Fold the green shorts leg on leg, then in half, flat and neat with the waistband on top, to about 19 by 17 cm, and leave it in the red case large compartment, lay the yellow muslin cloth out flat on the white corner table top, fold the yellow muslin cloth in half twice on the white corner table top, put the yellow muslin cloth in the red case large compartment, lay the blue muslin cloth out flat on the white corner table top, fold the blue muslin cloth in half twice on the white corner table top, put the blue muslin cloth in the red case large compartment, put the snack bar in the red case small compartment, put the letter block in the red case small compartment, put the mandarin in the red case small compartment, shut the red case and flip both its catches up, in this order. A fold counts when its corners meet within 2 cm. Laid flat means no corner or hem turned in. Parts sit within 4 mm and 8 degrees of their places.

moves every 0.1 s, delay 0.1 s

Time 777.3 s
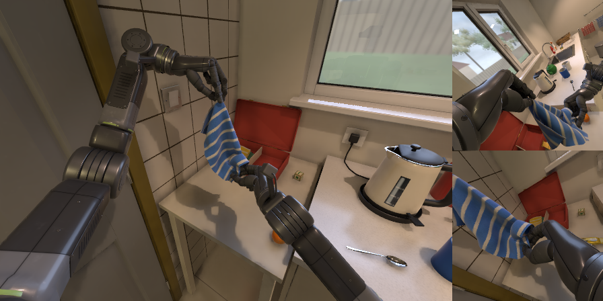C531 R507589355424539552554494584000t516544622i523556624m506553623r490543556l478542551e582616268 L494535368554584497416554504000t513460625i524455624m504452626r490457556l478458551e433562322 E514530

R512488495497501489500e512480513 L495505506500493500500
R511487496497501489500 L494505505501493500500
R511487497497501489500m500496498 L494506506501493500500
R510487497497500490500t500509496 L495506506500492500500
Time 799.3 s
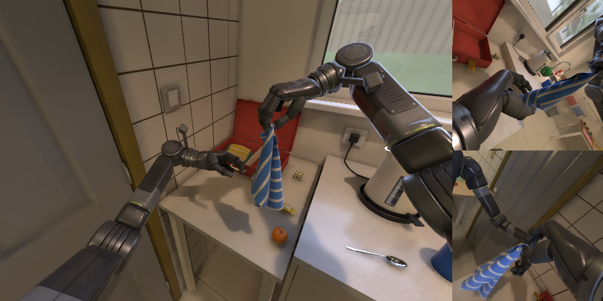C531 R526549350458591494410458488000t516544622i524556625m505553624r490543556l478542551e579548291 L508590361564508424425486435031t515476624i523430625m507430625r490460566l479461560e436604309 E514530

L520493495493508498500
L518496494494508499500
L516498490496506499500
L514498487
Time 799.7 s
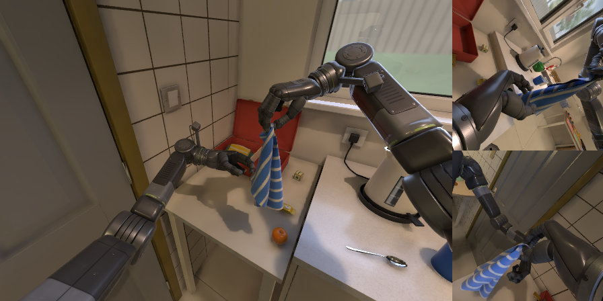C531 R526549350458591494410458488000t516544622i524556625m505553624r490543556l478542551e579548291 L515588358556500417418483445031t515476624i523430625m507430625r490460566l479461560e444600312 E514530

L511499484500501500500
L509499483501501500500
L507499484500502500500
L505498488
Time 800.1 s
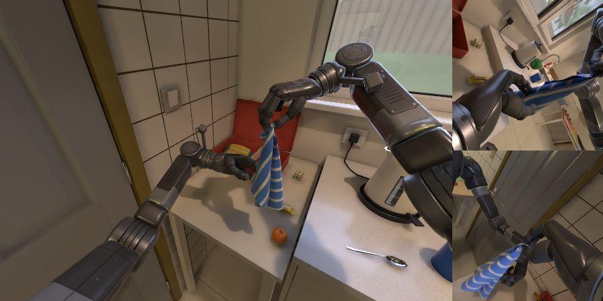C531 R526549350458591494410458488000t516544622i524556625m505553624r490543556l478542551e579548291 L518588352554500416417483447031t515476624i523430625m507430625r490460566l479461560e444605310 E514530

L503499493
hold
hold
hold
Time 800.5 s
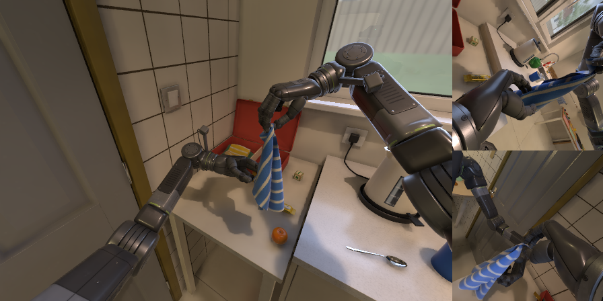C531 R526549350458591494410458488000t516544622i524556625m505553624r490543556l478542551e579548291 L519588351554500416417483447031t515476624i523430625m507430625r490460566l479461560e444606309 E514530

hold
hold
hold
hold
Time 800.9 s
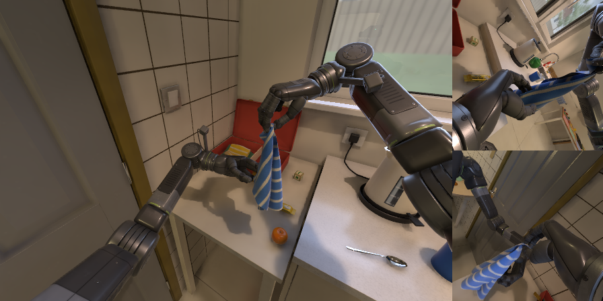C531 R526549350458591494410458488000t516544622i524556625m505553624r490543556l478542551e579548291 L519588351554500416417483447031t515476624i523430625m507430625r490460566l479461560e444606309 E514530

hold
hold
hold
hold
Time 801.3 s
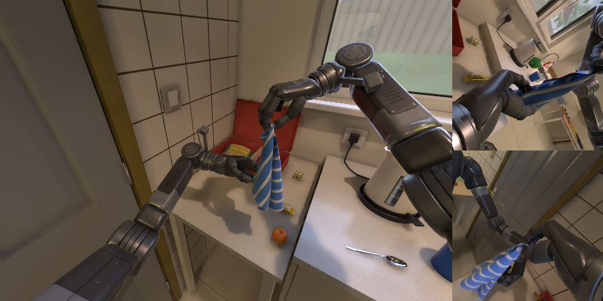C531 R526549350458591494410458488000t516544622i524556625m505553624r490543556l478542551e579548291 L519588351554500416417483447031t515476624i523430625m507430625r490460566l479461560e444606309 E514530

hold
hold
hold
hold
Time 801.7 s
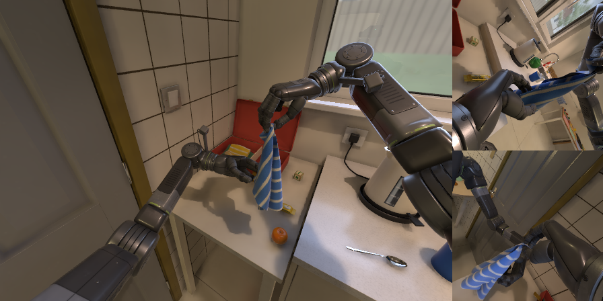C531 R526549350458591494410458488000t516544622i524556625m505553624r490543556l478542551e579548291 L519588351554500416417483447031t515476624i523430625m507430625r490460566l479461560e444606309 E514530

hold
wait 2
L500499497t500496500i500504500m500504500
L501499497
Li500504500m500505500
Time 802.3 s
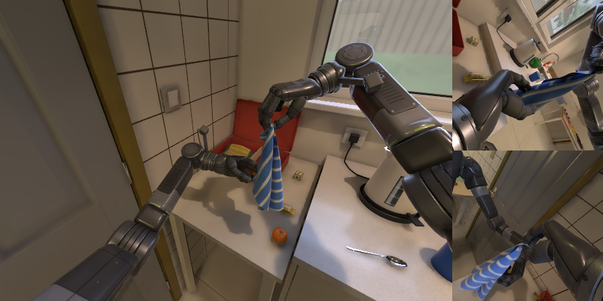C531 R526549350458591494410458488000t516544622i524556625m505553624r490543556l478542551e579548291 L519588351554500416417483447027t515474624i523432625m507432625r490460566l479461560e444606309 E514530

Lt500497500i500504500m500504500
Lt500497500i500504500m500505500
Lt500497500i500504500m500505500
Lt500497500i500504500m500505500
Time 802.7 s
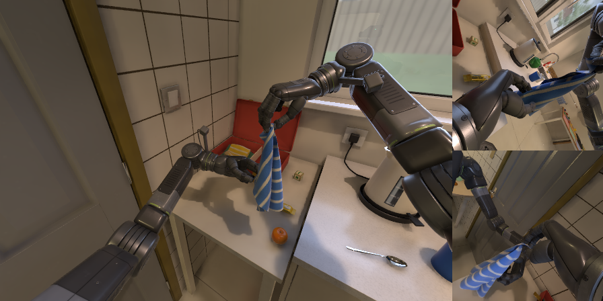C531 R526549350458591494410458488000t516544622i524556625m505553624r490543556l478542551e579548291 L519588351554500416417483447017t515470624i523437625m506439625r490460566l479461560e444606309 E514530

Lt500497500i500504500m500505500
Lt500497500i500504500m500505500
Lt499497500i500504500m500505500
Lt499496500i500505500m500505500
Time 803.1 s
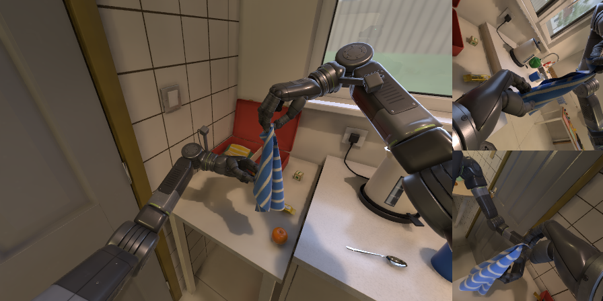C531 R526549350458591494410458488000t516544622i524556625m505553624r490543556l478542551e579548291 L519588351554500416417483447009t516467624i523442625m507444625r490460566l479461560e444606309 E514530

Lt500496500i500505500m500505500
Lt500496500i500505500m500505500
Lt500496500i500505500m500505500
Lt500495500i500506499m500504500
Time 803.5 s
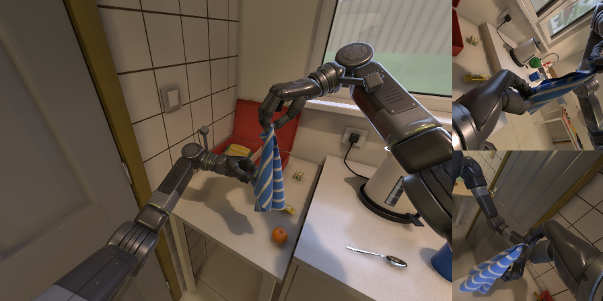C531 R526549350458591494410458488000t516544622i524556625m505553624r490543556l478542551e579548291 L519588351554500416417483447000t515464625i524447626m507450626r490460566l479461560e444606309 E514530

Lt500494499i500506498
Lt500493498i499504499m499505498
Lt501486496i498506498m498509496r500500498l500500498
Lt502480493i497509497m498512494r500500497l501500497
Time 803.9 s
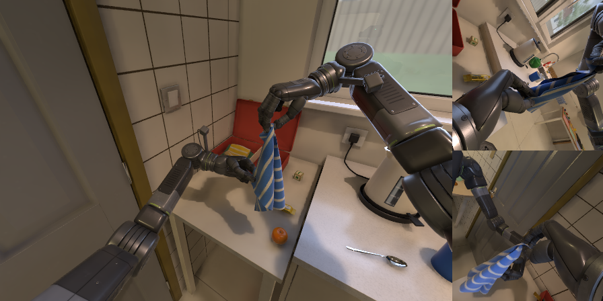C531 R526549350458591494410458488000t516544622i524556625m505553624r490543556l478542551e579548291 L519588351554500416417483447000t515464625i524450626m507450627r490460566l479461560e444606309 E514530

Lt502478492i497510496m499511493r500500497
Lr500500497l501499497
Lr500500497
Lr500500497l500500498
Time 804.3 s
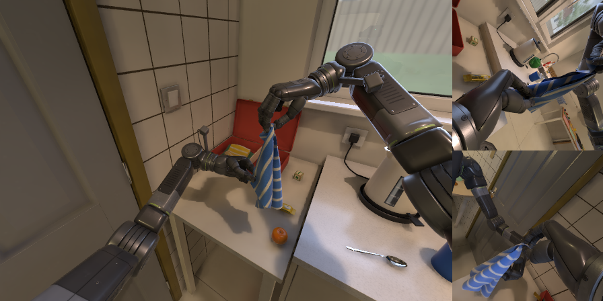C531 R526549350458591494410458488000t516544622i524556625m505553624r490543556l478542551e579548291 L519588351554500416417483447000t516464625i525450626m509450627r490460562l479460556e444606309 E514530

Lr500500497l500500498
Ll500500498
Lr500499497l500499498
Ll500499498
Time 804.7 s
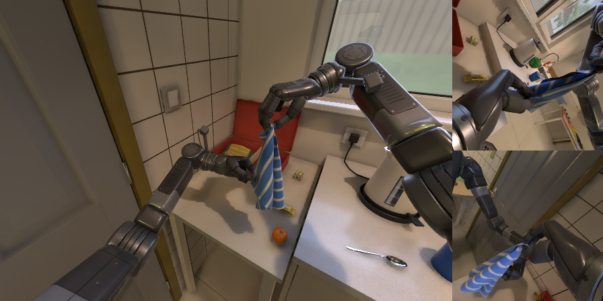C531 R526549350458591494410458488000t516544622i524556625m505553624r490543556l478542551e579548291 L519588351554500416417483447000t516464625i525450626m508450626r491460559l479460553e444606309 E514530

Lm497511494
Lr499499499l500499499
hold
Lr499499499
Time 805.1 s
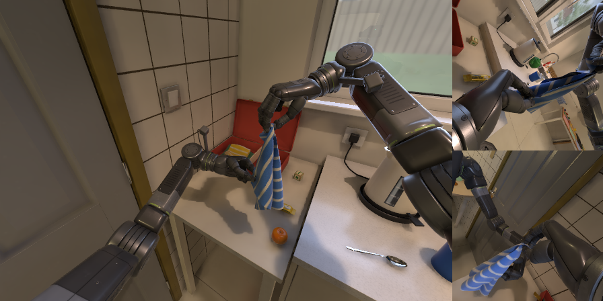C531 R526549350458591494410458488000t516544622i524556625m505553624r490543556l478542551e579548291 L519588351554500416417483447000t516464625i525450626m509450627r490459557l478459551e444606309 E514530

Lr500498499
hold
hold
hold
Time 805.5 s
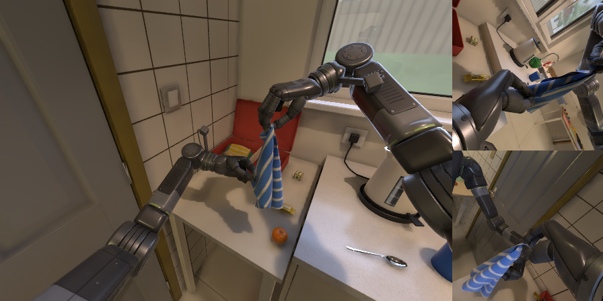C531 R526549350458591494410458488000t516544622i524556625m505553624r490543556l478542551e579548291 L519588351554500416417483447000t516464625i525450626m509450627r490457556l478458551e444606309 E514530

hold
hold
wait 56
R501500498500503500500 L498498500503500501500
R501500497499506500500 L495497502505499501500
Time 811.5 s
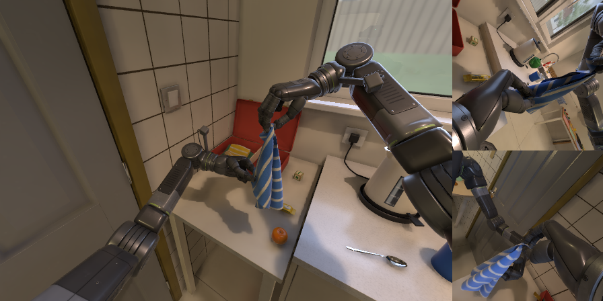C531 R526549350458591495410458490000t516544622i524556625m505553624r490543556l478542551e580548291 L519588351554501416417483447000t516464625i525450626m508450627r490457556l478458551e444606309 E514530

R502501496498510500500 L492495504508498502500
R502500496497512500500 L490495506510498502500
R501501496496514500500 L488494507513498503500
R501502497496515499500e523507489 L487493507513497503500
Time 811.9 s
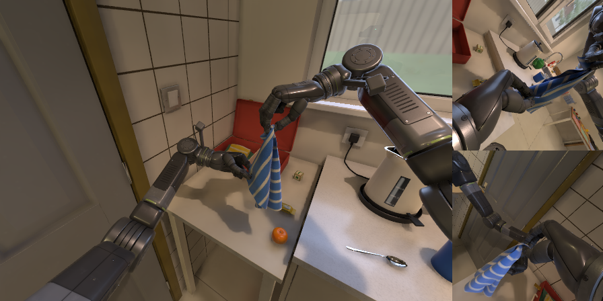C531 R526550350458591498409458506000t516544622i524556625m505553624r490543556l478542551e588553288 L515587354556514418419488443000t516464625i525450626m508450627r490457556l478458551e441603310 E514530

R501502497496516499500 L487492507514497503500
R501502497496517499500 L487492508514497503500
R500502497495517499500 L488492507514497503500
R500502498495516500500 L488493507513497503500
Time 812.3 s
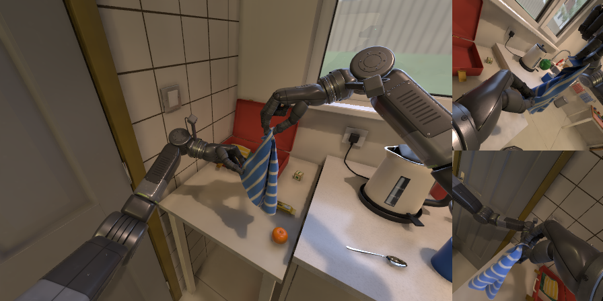C531 R527551349460592501413461529000t516545622i524556625m505553623r490543556l478542551e597555284 L510585357558531425422496438000t516464625i525450626m508450627r490457556l478458551e436600312 E514530

R500502498495515501500 L488492507513497503500
R500503499495515502500 L488491507513497503500
R500503500494515502500 L489490507512496503500
R499503500494516503500 L489489507512496503500
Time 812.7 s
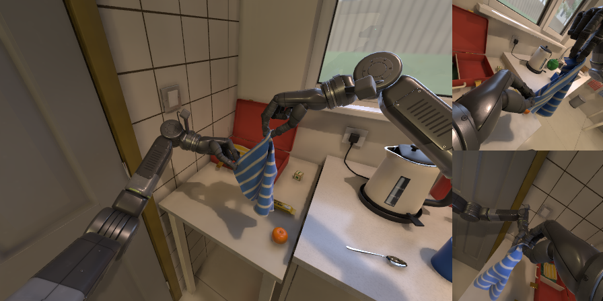C531 R526553350458591503423463553000t516545622i524556625m505553623r490543556l478542551e602556281 L505582362560548436425505434000t516464625i525450626m508450627r490457556l478458551e432597313 E514530

R499503500494516503500 L489489507512496503500
R499503500494515503500e509495493 L489488506513496503500
R499504501493515502500 L489488506513496503500
R498504501493515502500 L490487505512496503500
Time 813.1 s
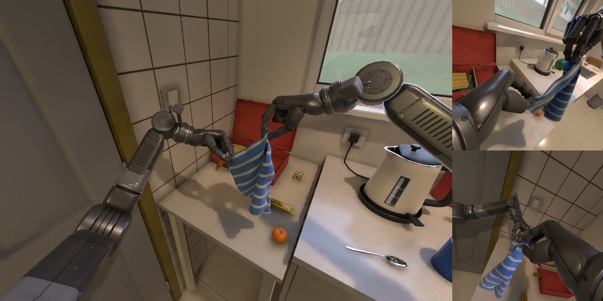C531 R526554350456590504436466569000t516545622i524556625m505553623r490543556l478542551e606554277 L501579365561559447428513432000t516464625i525450626m508450627r490457556l478458551e428594313 E514530

R498505501494515503500 L491489505512496503500
R498505501494515503500 L492488505512496503500
R499506501494515505500 L493488504512496503500
R499506500494514507500 L493487503512495504500
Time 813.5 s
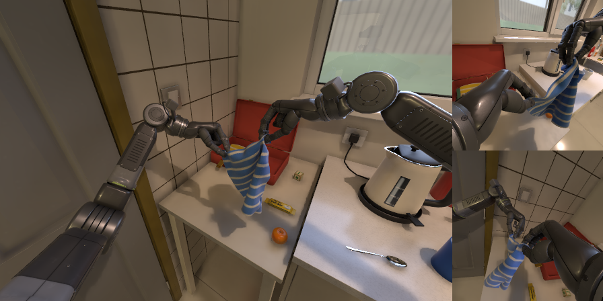C531 R525557351453588506454470583000t516545622i524556625m505553623r490543556l478542551e608553276 L497575368561570461431521430000t516464625i525450626m508451626r490457556l478458551e425593313 E514530

R500509500495514508500 L493487502512495504500
R500510500495514508500 L494487503512496503500
R500511500495514508500e507501494 L494488503512496503500e490494499
R499511499495513508500e506500494 L495487503511496503500
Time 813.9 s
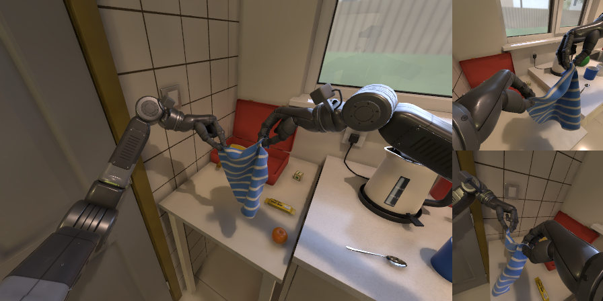C531 R524561352444583509475473593000t516545622i524556625m505552623r490543556l478542551e611554273 L495571370559578478434530431000t516464625i525450626m508451626r490457556l478458551e421591313 E514530

R499512499495513508500 L495487502511496503500
R498513500494513509500 L496488501512496503500
R499514500494514509500 L496489500512495503500
R499513501495514509500 L497488500511495503500
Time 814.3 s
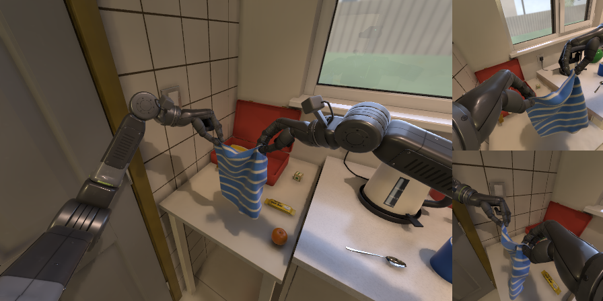C531 R524567353437576514495478597000t516545622i524556625m505552623r490543556l478542551e613556272 L493567372556583494437538432000t516464625i525450626m508451626r490457556l478458551e418589312 E514530

R498513500496514509500 L498488499511496503500
R497512501497513509500 L499488498511496503500
R496513501498513510500 L499489498510495503500
R494512502499513511500 L499490498509495503500
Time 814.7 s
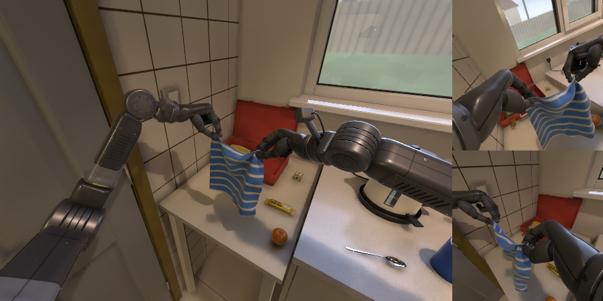C531 R522572354431569523516483597000t516544622i524556625m505552623r490543556l478542551e613562272 L492563373552585510440545434000t515464625i525450626m508451626r490457556l478458551e416589312 E514530

R492513502499513511500 L500490498509495503500
R491512503499513511500e491521507 L500490498510495503500
R491512503499513511500e490522507 L500490498510495502500
R491513504500513511500e488525507 L500490497509496502500
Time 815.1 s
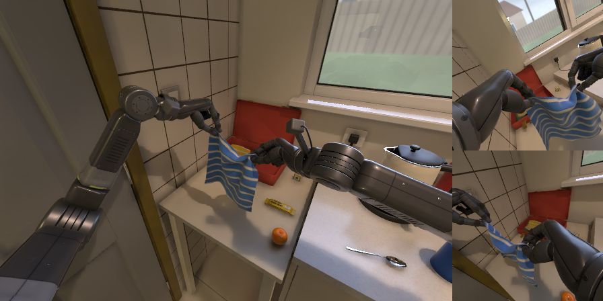C531 R519577356427558535536489593000t516544622i524556625m505552623r490543556l478542551e610570274 L491559373548584525442551436000t515464625i525450626m508451626r490457556l478458551e414588311 E514530

R490511503500512511500e484525508 L500491497509496503500
R490511503500511510500e484523507 L500492498508496503500
R492508503500509508500 L501493498507496502500
R494507502500507506500 L501494498505497501500
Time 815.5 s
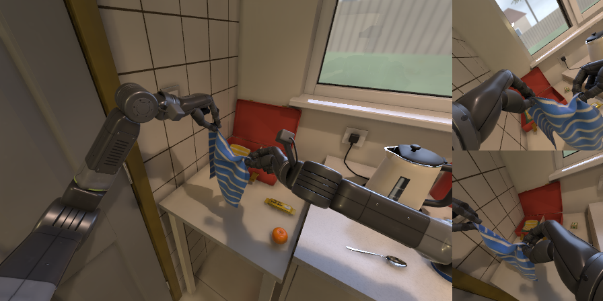C531 R515581358426548546550495586000t517544622i524556625m505552623r490543556l478542551e604579277 L491556373543582537444556439000t515464625i525450626m508451626r490457556l478458551e413587311 E514530

hold
R499501499500502501500
hold
hold
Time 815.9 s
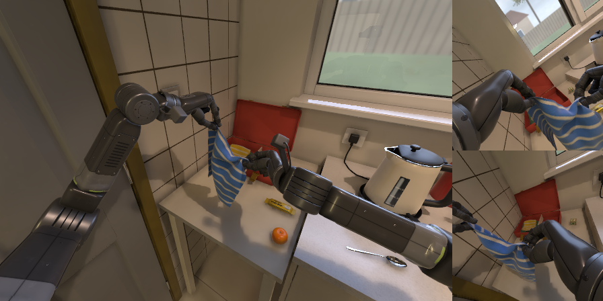C531 R514582359426546549554496584000t517544622i524556625m505552623r490543556l478542551e602582277 L491555373542582539445557440000t515464625i525450626m508451626r490457556l478458551e413587311 E514530

hold
hold
hold
hold
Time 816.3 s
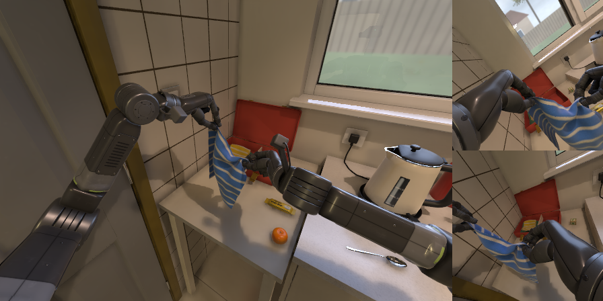C531 R514582359426546549554496584000t517544622i524556625m505552623r490543556l478542551e602582277 L491555373542582539445557440000t515464625i525450626m508451626r490457556l478458551e413587311 E514530

hold
hold
hold
hold
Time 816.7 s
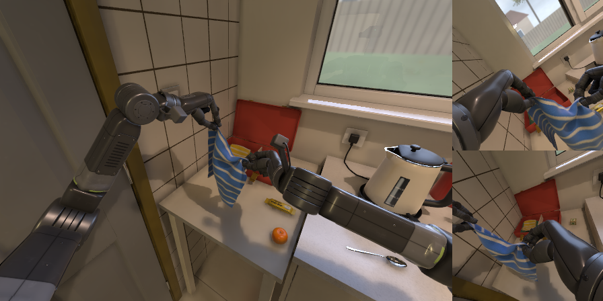C531 R514582359426546549554496584000t517544622i524556625m505552623r490543556l478542551e602582277 L491555373542582539445557440000t515464625i525450626m508451626r490457556l478458551e413587311 E514530

hold
hold
hold
hold
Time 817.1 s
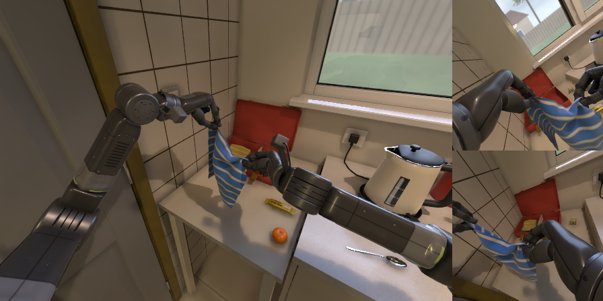C531 R514582359426546549554496584000t517544622i524556625m505552623r490543556l478542551e602582277 L491555373542582539445557440000t515464625i525450626m508451626r490457556l478458551e413587311 E514530

hold
hold
hold
hold
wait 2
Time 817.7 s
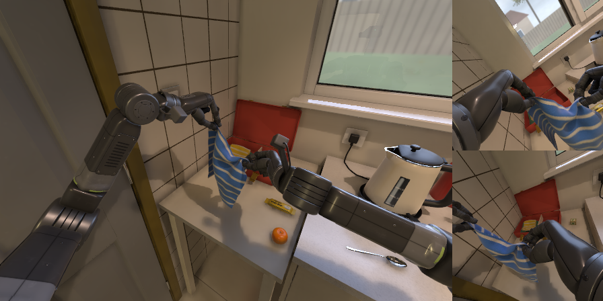C531 R514582359426546549554496584000t517544622i524556625m505552623r490543556l478542551e602582277 L491555373542582539445557440000t515464625i525450626m508451626r490457556l478458551e413587311 E514530

hold
hold
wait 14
R500501499t500507497i499495498m501499499r500500501l500500501
R499504500t499495500i499504500m501507501r500499502l500500503
